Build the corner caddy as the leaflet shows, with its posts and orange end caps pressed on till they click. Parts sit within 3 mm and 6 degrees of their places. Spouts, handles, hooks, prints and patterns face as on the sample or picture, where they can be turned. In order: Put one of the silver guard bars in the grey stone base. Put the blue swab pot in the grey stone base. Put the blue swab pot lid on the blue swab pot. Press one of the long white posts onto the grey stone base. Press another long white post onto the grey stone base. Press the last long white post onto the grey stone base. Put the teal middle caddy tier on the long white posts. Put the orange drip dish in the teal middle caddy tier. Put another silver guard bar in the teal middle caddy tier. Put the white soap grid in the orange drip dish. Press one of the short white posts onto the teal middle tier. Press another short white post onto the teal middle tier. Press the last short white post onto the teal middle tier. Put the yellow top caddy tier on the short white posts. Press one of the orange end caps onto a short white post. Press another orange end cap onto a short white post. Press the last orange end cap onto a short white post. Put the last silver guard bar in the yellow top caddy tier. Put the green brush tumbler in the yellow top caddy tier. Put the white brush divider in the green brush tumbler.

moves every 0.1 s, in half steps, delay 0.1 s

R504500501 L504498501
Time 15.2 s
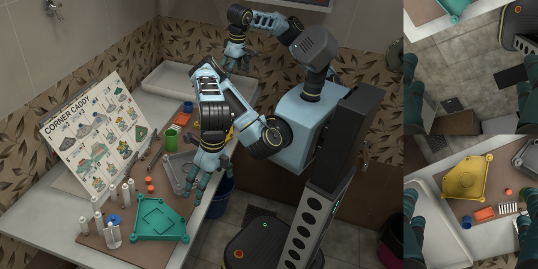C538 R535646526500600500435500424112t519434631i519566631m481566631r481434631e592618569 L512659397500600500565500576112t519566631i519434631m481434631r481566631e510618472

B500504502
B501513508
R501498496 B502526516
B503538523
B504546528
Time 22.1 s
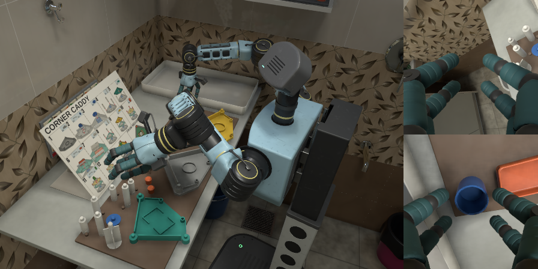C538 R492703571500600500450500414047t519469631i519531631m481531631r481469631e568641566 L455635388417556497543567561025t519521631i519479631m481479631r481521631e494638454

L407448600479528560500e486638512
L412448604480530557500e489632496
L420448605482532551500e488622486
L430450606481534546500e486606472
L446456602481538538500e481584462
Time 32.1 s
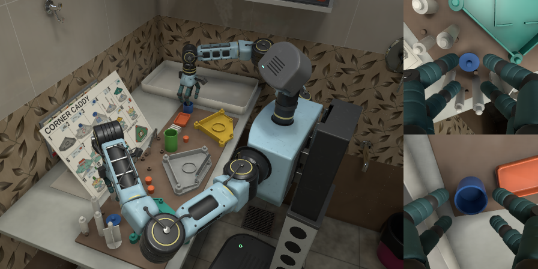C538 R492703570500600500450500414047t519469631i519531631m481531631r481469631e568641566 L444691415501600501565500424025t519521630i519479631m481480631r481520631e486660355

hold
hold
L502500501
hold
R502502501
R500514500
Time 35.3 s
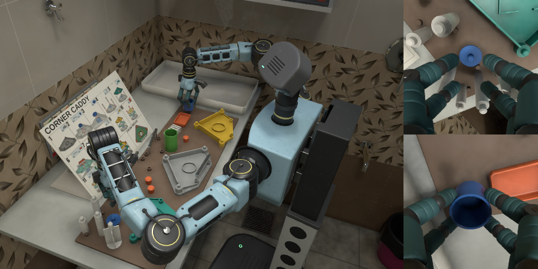C538 R491704566500600500451500413028t519478630i519522631m481522630r481477630e568642566 L442694413500600500564500423025t519521630i519479631m481480631r481520631e487661355

R509464373500480500500t499507498i500487496m500487496r500514496
R511476361498480499500t500508497i500485495m500486495r500516495
R513480355498478499500t500510497i500484494m500484494r500518494
R514484351498478499500
R512484351498478499500i500483494e458470461
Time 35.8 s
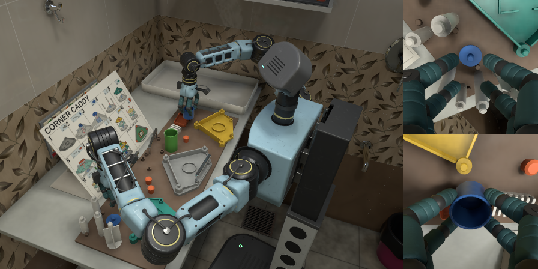C538 R493698537499600501465500406027t519478630i519522630m481521630r481478630e566636563 L442694413500600500564500423025t519521630i519479631m481480631r481520631e486661355

R512486351498478499500
R512488351498478499500
R513492349498478499500
R515496349498476499500
R514504351497476501500
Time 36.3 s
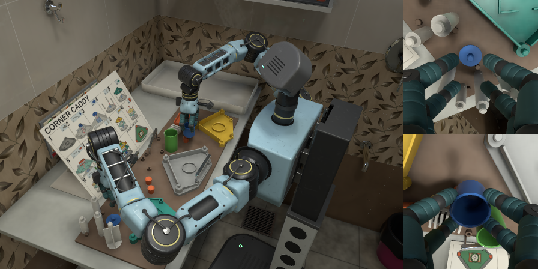C538 R495695504500600501481501402027t519478630i519521630m481521630r481478630e555630553 L442694413500600500564500423025t519521630i519479631m481480631r481520631e486661355

R513512355497478501500
R511522367496480501500t499508498i501485495m501486496r501516495
R511532388496484499500
R508536416498488499500
R506534447497492501500
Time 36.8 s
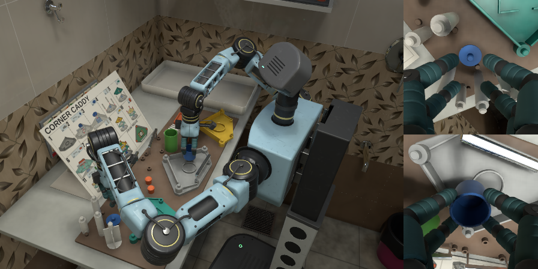C538 R497699475500600500497500400027t519478630i519521630m481521630r481478630e542629537 L442694413500600500564500423025t519521630i519479631m481480631r481520631e486661355

R505526472
hold
Rt499504499i501491497m501492498r501510497
Ri501491497m501492498r501510497
Ri501491498m501492498r501510497
Ri501490497m501492497r501510497
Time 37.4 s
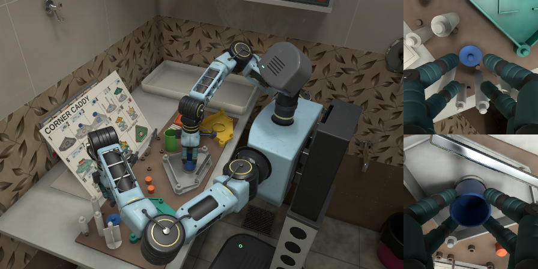C538 R497703470499600499499499400028t519478630i519522630m481521630r481478631e539631533 L442694413500600500564500423025t519521630i519479631m481480631r481520631e486661355

R502500501t499505499i501490497m501491497r501511497
R500504500
R500508500
R500512500501500498500
R500514500
R502516501
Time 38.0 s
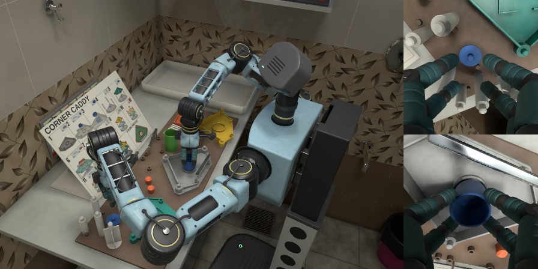C538 R497705470500600499499499400028t519478630i519522630m481521630r481478631e538632532 L442694413500600500564500423025t519521630i519479631m481480631r481520631e486661355

R503512499i501490497m501491498r501510497
R504506499i501490497m501491498r501510497
Rt499506498i501488496m501490497r501512496
Rt499507498i501487496m501488496r501514495
Rt499509497i501485495m501486495r501516494
R504504501i501484494m501485495r501517494
R504502501t500505499i501492498m501493498r501509498
R504500501t500499500i500501500m500501500r500499500
R504498501t500497500i500502500m500502500r500497500
R504496501t500495500i500504500m500504500r500496500
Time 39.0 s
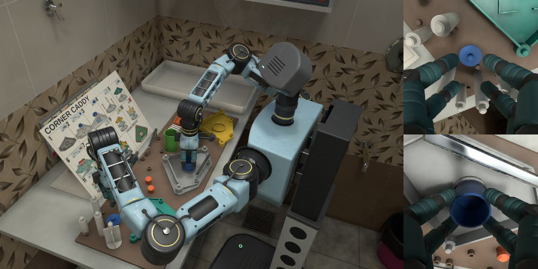C538 R497707470500600500499500400028t519478630i519522630m481522630r481478630e538633532 L442694413500600500564500423025t519521630i519479631m481480631r481520631e486661355

R504492501t499492500i500508500m500509500r500492500
R502484501t499491501i500510501m500510501r500491501
R501474509500496500500t499494501i500507501r500493501
R499462523500488500500t500498501m500504501r500497501
R496454551499476502500t500490500i500511500m500511500r500489500
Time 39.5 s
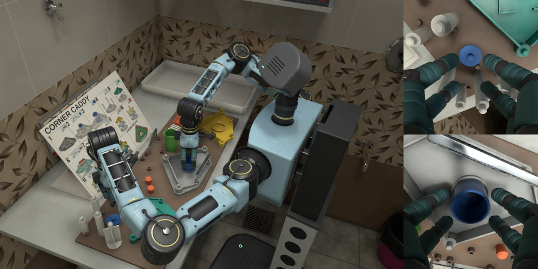C538 R497704470500600500500500400047t519468631i519531631m481531631r481469631e538632532 L442694413500600500564500423025t519521630i519479631m481480631r481520631e486661355

R491450581499462502500m500510500
R488456610500450500500
R483468631502440501500t500497500
R481484645502434501500
R482500649502430501500
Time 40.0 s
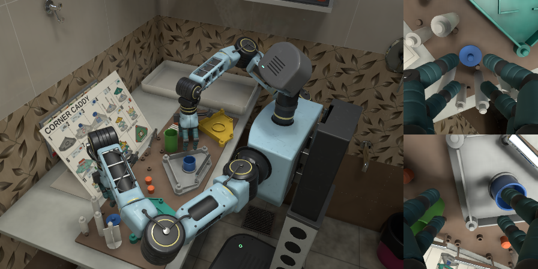C538 R494695488500600499529499404067t519458631i519541631m481541631r481459631e546632545 L442694413500600500564500423025t519521630i519479631m481480631r481520631e486661355

R481514651502430501500
R482530649502430501500
R482538649502430501500
R482544649502430501500
R484544642504434501500
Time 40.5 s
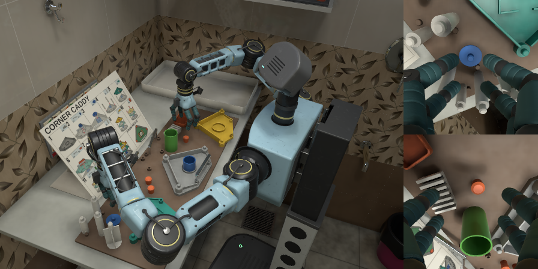C538 R489698521500600498574499433068t519458631i519542631m481542631r481458631e556641559 L442694413500600500564500423025t519521630i519479631m481480631r481520631e487661355

R486544628504440501500e517530520
R490540602504452501500e509520511
R493534573502466501500e504518508
R496524545502480501500
hold
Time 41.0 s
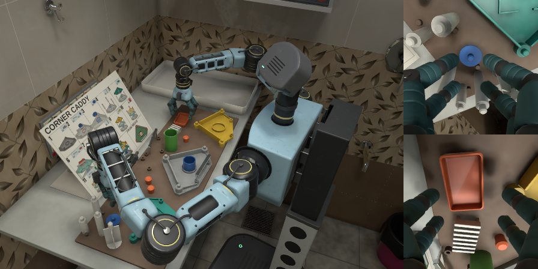C538 R486707547500600499595499469068t519458631i519542631m481542631r481458631e561647564 L442694413500600500564500423025t519521630i519479631m481480631r481520631e487661355

hold
hold
hold
L504512501
L504526501
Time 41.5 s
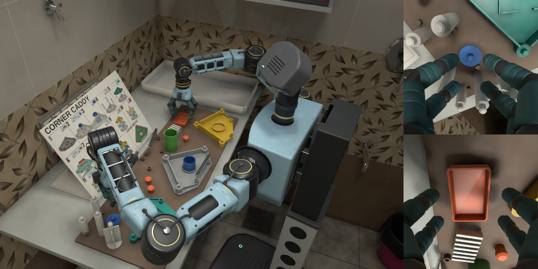C538 R486709549500600500596500472068t519458631i519542631m481542631r481458631e561648564 L442694413500600500564500423025t519521630i519479631m481480631r481520631e487660355

L504548501
L503564499
L503576499
L503578499
L502564501
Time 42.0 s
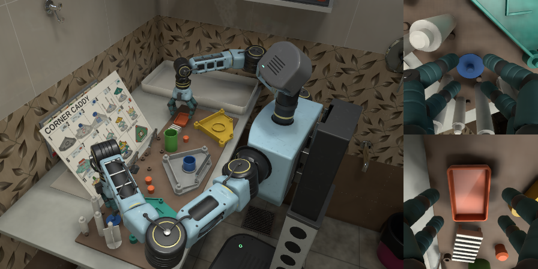C538 R486709549500600500596500472068t519458631i519542631m481542631r481458631e561648564 L442707413501600500564499423025t519521630i519479631m481480631r481520631e488662353

L504548501t500496500i500504500m500504500r500496500
L504530501t500491500
L504518501i500504500m500504500r500496500
Lt500497500i500504500m500504500r500496500
L502502501t500498500i500504500m500504500r500496500
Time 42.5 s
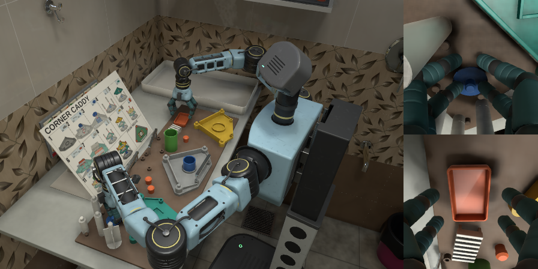C538 R486709549500600500596500472068t519458631i519542631m481542631r481458631e561648564 L442716413500600500564500423014t519513630i519483631m481484631r481517631e489663353

Li500504500m500504500r500496500
Lt500499500i500502499m500502499r500498499
Lt500493498i500511496m500511496r500489496
Lt500488495i500519491m500520491r500480491
Lt500487493i500521489m500522489r500478489
L503494499t500492496i500513494m500519491r500481491
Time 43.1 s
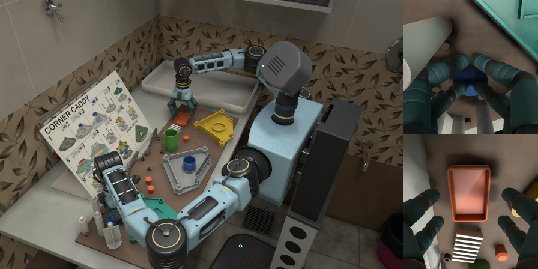C538 R486709549500600500596500472068t519458631i519542631m481542631r481458631e561648564 L442716413500600500564500423000t519507629i519493628m481488630r481512630e489663353

L503484499t500498499i500505498m500513495r500487495
L502462501t500505502i500494502m500503499r500497499
L504438501t500506502i500493502m500502499r500498499
L506410506t500504501m500502499r500498499
L513388512t500499499i500501499m500507497r500493497
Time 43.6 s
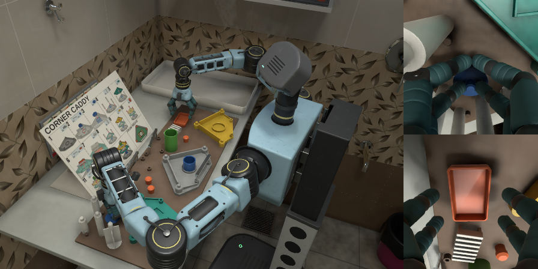C538 R485709549500600500596500472068t519458631i519542631m481542631r481458631e561648564 L442711413500600500564500423002t519510629i519492628m481487630r481513630e489662353

L529384528t500492496i500511495m500515493r500485493
L547392544t500487494i500520490m500523488r500477488e471484533
L567418568t500487494i500519490m500525487r500475487e467484538
L584446586t500494497i500509495m500518491r500482491
L597476598t500501501i500499500m500509497r500491497
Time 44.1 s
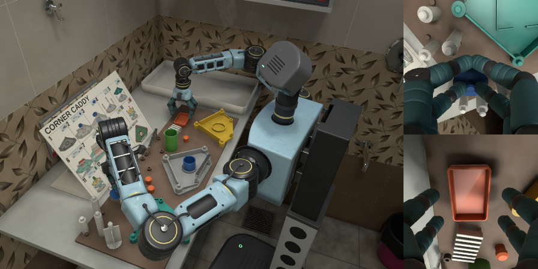C538 R485709549500600500596500472068t519458631i519542631m481542631r481458631e561648564 L449688420500600500564500423000t519506627i519496627m481488630r481512630e484659357

L603498604t500506503i500492503m500501500r500499500
L606514608
L608522608t500503501i500496502m500504499r500496499e452496583
L608524608t500494497i500508496m500514494r500486494e454492592
L608524608t500487494i500518491m500522489r500478489e458480598
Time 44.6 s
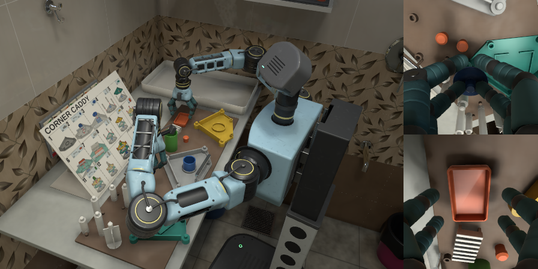C538 R486709549500600500596500472068t519458631i519542631m481542631r481458631e561648564 L470687442499600499564500423006t519512630i519489629m481487630r481513631e474659371

L607526606t500488494i500518490m500522488r500478488e464480612
L606528603t500494497i500511494m500520490r500480490e472482621
L595530591t500501500i500501500m500510496r500490496
L580532578t500506502i500492503m500501499r500499499
L556532554t500506502
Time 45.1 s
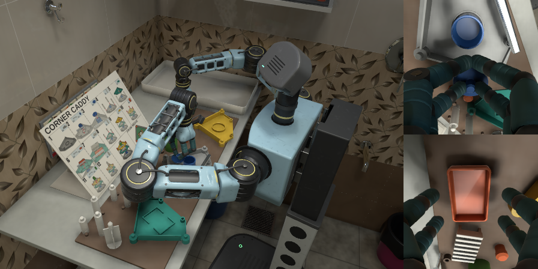C538 R486709550500600500596500472068t519458631i519542631m481542631r481458631e561648564 L492693465499600499564499423000t519507628i519495627m481488630r481512630e467655396

L536528532t500503502i500495502m500504499r500496499
L519518514t500494498i500508496m500514494r500485494
L509510505t500485493i500521489m500525487r500475487
Lt500483490i500524485m500529483r500471483
Lt500490494i500516491m500526486r500475486
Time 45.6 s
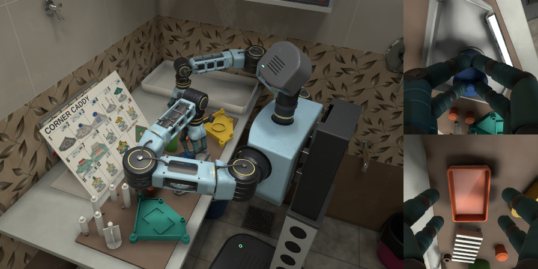C538 R486709550500600500596500472068t519458631i519542631m481542631r481458631e561648564 L500698473500600500564500423000t519507628i519495627m481488630r481512630e466656406

Lt500497498i500506497m500517492r500483492
Lt500503501i500497501m500507497r500493497
L503502499t500507503i500491504m500501500r500499500
L503506499i500491503
L503512499t500502501i500496501m500505498r500495498
L503516499t500492496i500511494m500517492r500483492
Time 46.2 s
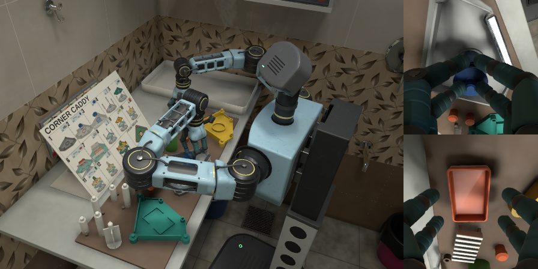C538 R486709550500600500596500472068t519458631i519542631m481542631r481458631e561648564 L500699473500600500564500423006t519512630i519490629m481487630r481513631e466656406

L503518499t500483492i500523487m500527485r500473485
L503518499t500483491i500525485m500530482r500470482
L503514499t500489494i500517490m500527484r500473484
Lt500495498i500508496m500519491r500481491
Lt500502501i500498501m500510496r500490496
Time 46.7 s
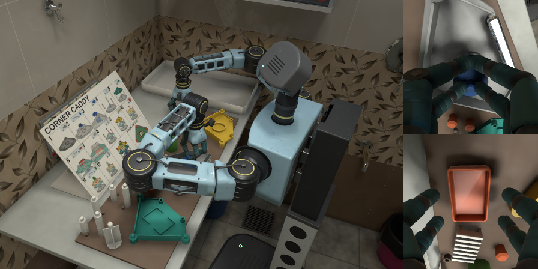C538 R486709550500600500596500472068t519458631i519542631m481542631r481458631e561648564 L501702473500600500564500423000t519506627i519496625m481488630r481512630e466658406

Lt500507503i500490504m500501500r500499500
Lt500507503
Lt500502501i500496502m500505498r500495498
Lt500492496i500512494m500517492r500483492
Lt500492496i500512495m500515493r500485493
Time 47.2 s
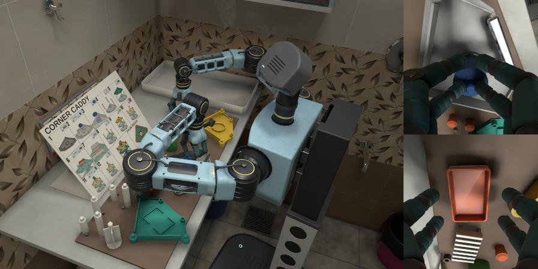C538 R486709550500600500596500472068t519458631i519542631m481542631r481458631e561648564 L501702473500600500564500423008t519512630i519488629m481487630r481513630e466658406

L501500498t500501500i500502500m500506498r500494498
L503496499t500512503i500487504m500495501r500505501
Lt500514504i500483505m500491502r500509502
L501492498m500491501r500509501
L501486498501502498500t500505501i500492502
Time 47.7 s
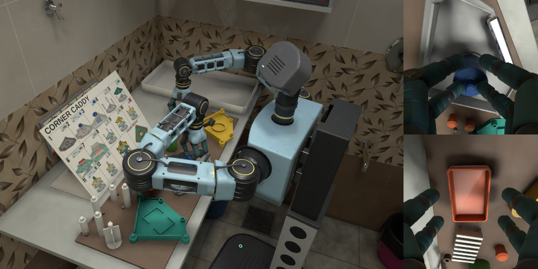C538 R486709550500600500596500472068t519458631i519542631m481542631r481458631e561648564 L501702473500600500564500423019t519519631i519484630m481483631r481517631e466658406

L492476491500508500500m500497500r500503500
L479468481500518500500
L455464463500532500500t500504500i500496500m500496500r500504500
L428464443500550500500
L404470425500566500500
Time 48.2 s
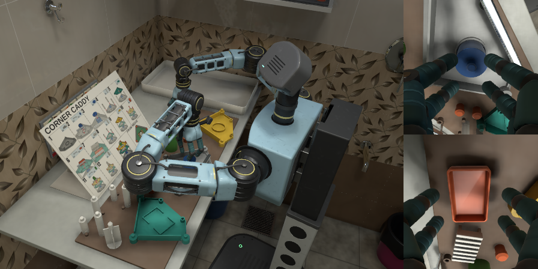C538 R486709550500600500596500472068t519458631i519542631m481542631r481458631e561648564 L495696469501600500553500415030t519523631i519477631m481477631r481523631e466657402

L389476414500578500500
L381480407499584502500
L375482403499588502500
L374484403499588502500e534500419
L375484403499588502500
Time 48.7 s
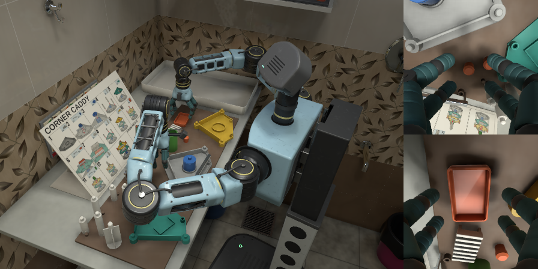C538 R486709549500600500596500472068t519458631i519542631m481542631r481458631e561648564 L470691450501600501495501400034t519525631i519475631m481475631r481525631e471659379

L383488408499584504500
L395496416499576504500
L414506433499562504500
L439512453499544504500
L465512472499526504500
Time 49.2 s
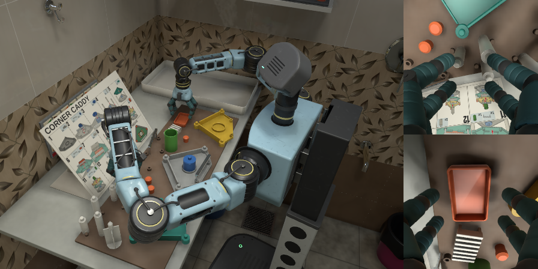C538 R485709549500600500596500472068t519458631i519542631m481542631r481458631e561648564 L446690432501600501442501419034t519525631i519475631m481475631r481525631e477660367

hold
L497502495497504501500
hold
hold
hold
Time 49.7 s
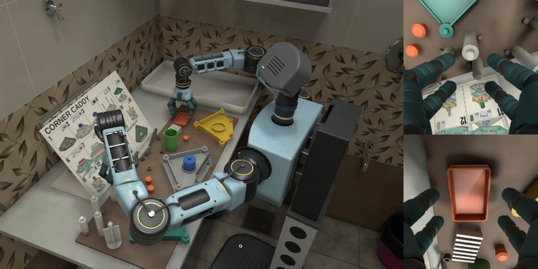C538 R486709549500600500596500472068t519458631i519542631m481542631r481458631e561648564 L443691430500600500435500424034t519525631i519475631m481475631r481525631e477660366

L502514501
L502526501t500494500i500506500m500506500r500494500
L502534501t500496499i500504499m500503499r500497499
L502534501t500490497i500516496m500515496r500485496
L502528501t500495500i500505500m500505500r500495500
L503518499i500503501
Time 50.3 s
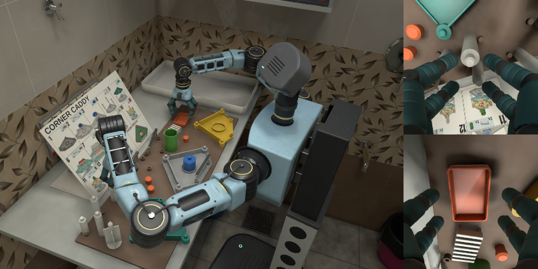C538 R486709549500600500596500472068t519458631i519542631m481542631r481458631e561648564 L443697430500600500435500424024t519520630i519480630m481479630r481520630e478662365

Lt500504501i500496501m500501502r500499502
L502504501t500501500i500501500m500501501r500499501
Lt500491497i500514495m500513496r500487496
Lt500481493i500526488m500523488r500477488
Lt500476489i500533481m500530481r500470481
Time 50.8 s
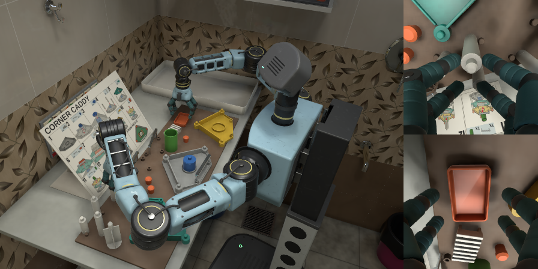C538 R485709549500600500596500472068t519458631i519542631m481542631r481458631e561648564 L443699430500600500435500424019t519518631i519483631m481486631r481514631e478662365

Lt500479490i500531483m500521487r500479487
Lt500480492i500530485m500518490r500482490
L503494499t500483493i500528486m500515492r500485492
L503488499i500527487
L508474502t500479490i500533481m500520487r500480487
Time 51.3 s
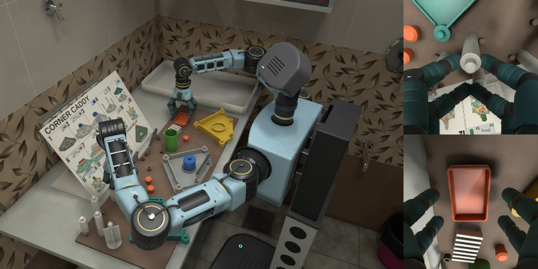C538 R486709549500600500596500472068t519458631i519542631m481542631r481458631e561648564 L443699430500600500435500424015t519516630i519484630m481495627r481505627e478662365

L519456506500502500500t500478489i500534479m500522486r500478486
L537442514500504500500
L564436525500508500500
L590442535500510500500e491482514
L612456542500512500500e491480516
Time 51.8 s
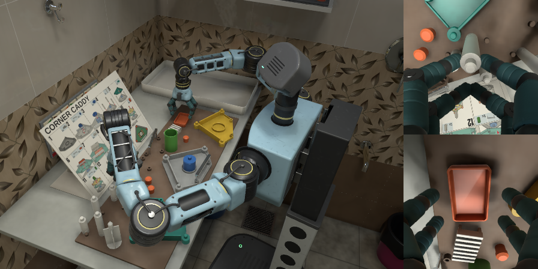C538 R485709549500600500596500472068t519458631i519542631m481542631r481458631e561648564 L448690432500600500434500425015t519515630i519485630m481495627r481505627e477660366

L628470547500514500500
L633480549499516497500
L626490547499516497500
L609502541499514496500
L583510531501510496500
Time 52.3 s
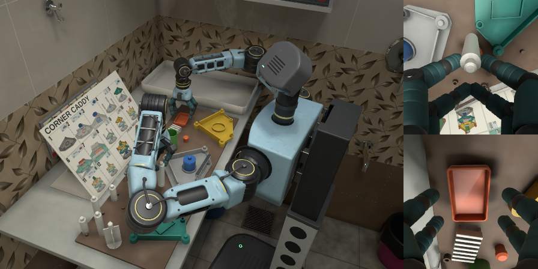C538 R486709549500600500596500472068t519458631i519542631m481542631r481458631e561648564 L474683442499600499426499433014t519515630i519485630m481495627r481505627e474657372

L555516518
L530514510
hold
hold
hold
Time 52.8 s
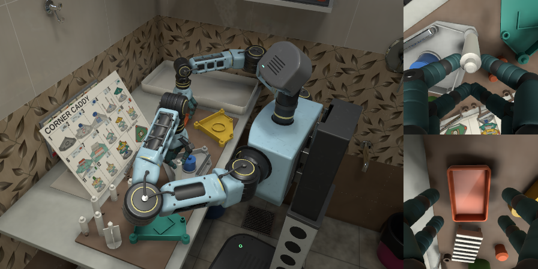C538 R486709549500600500596500472068t519458631i519542631m481542631r481458631e561648564 L486686446500600500423500436014t519515630i519485630m481495627r481505627e472657376

L503500499
hold
L503502499
L502506501502500501500
L502510501
L502514501504500501500
L500516500
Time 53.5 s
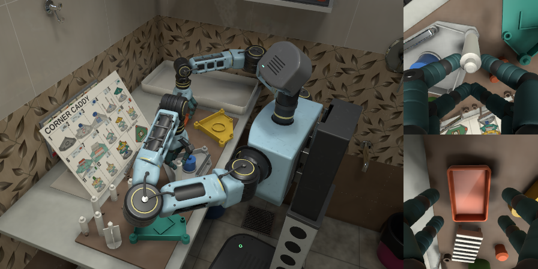C538 R486709549500600500596500472068t519458631i519542631m481542631r481458631e561648564 L486687446500600500423501436014t519515630i519485630m481495627r481505627e472657375

L501518498
L503514499
hold
L502502501
hold
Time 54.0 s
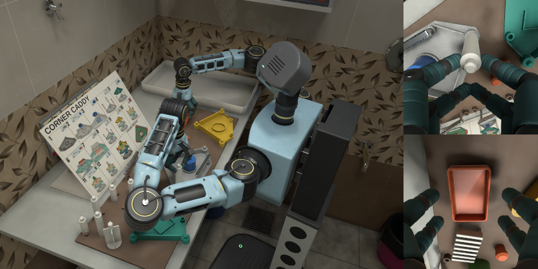C538 R486709549500600500596500472068t519458631i519542631m481542631r481458631e561648564 L486690446500600502423501436014t519515630i519485630m481495627r481505627e473659374

hold
L503506499
L503512499
L503516499
L503520499
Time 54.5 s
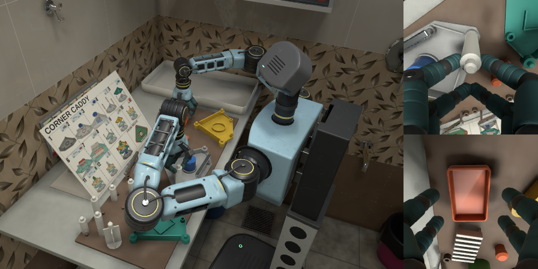C538 R486709549500600500596500472068t519458631i519542631m481542631r481458631e561648564 L486691446500600502423501436014t519515630i519485630m481495627r481505627e473659374

L500524500
L500526500
hold
hold
Li500533482
hold
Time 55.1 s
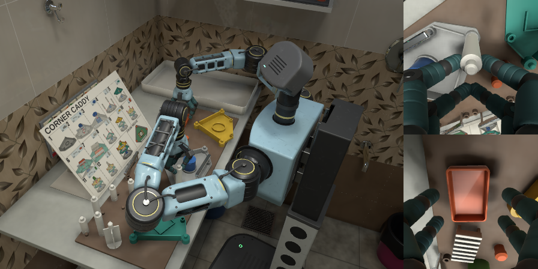C538 R486709550500600500596500472068t519458631i519542631m481542631r481458631e561648564 L486692447501600501423501436014t519516629i519485629m481495627r481505627e473659374

L501522498504500501500
hold
hold
L500512500
L500502500502500501500t500483494i500526488m500517490r500483490
L501498498t500494498i500509497m500506497r500494497
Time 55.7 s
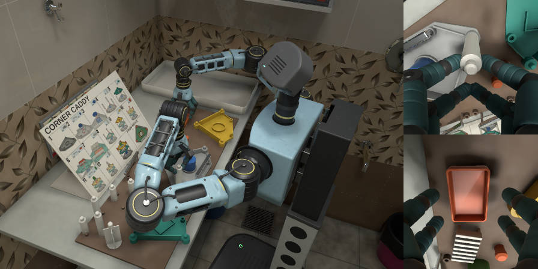C538 R486709550500600500596500472068t519458631i519542631m481542631r481458631e561648564 L486692446501600501423501436014t519515629i519485629m481495627r481505627e473659374

L503498499t500501500i500499500m500499500r500501500
L502498501t500503500i500497500m500497500r500503500
L502496501t500505500i500496499m500495500r500505500e501494496
L503490499t500509501i500492500m500487502r500513502e501492496
L503480499i500493501m500486503r500515503e500488500
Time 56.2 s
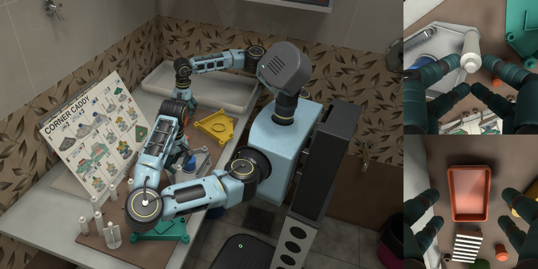C538 R486709549500600500596500472068t519458631i519542631m481542631r481458631e561648564 L485691447501600502423502436021t519519629i519482630m481492627r481508627e473659374

L499460497t500504501m500487503r500513503
L491440495500504500500m500491502r500509502
L471432485500508500500t500500501
L448436473500514500500m500497501e511474485
L417456459499520502500e518484470
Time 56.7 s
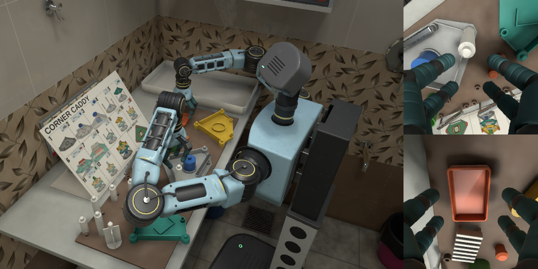C538 R486709549500600500596500472068t519458631i519542631m481542631r481458631e561648564 L483682446501600502422502438034t519525630i519475631m481476630r481524630e473655374

L393480447499526502500e520500462
L377502438499532502500e520514462
L370516435497534503500e515516473
L366522432497534503500e510516482
L366524434497534503500e505512491
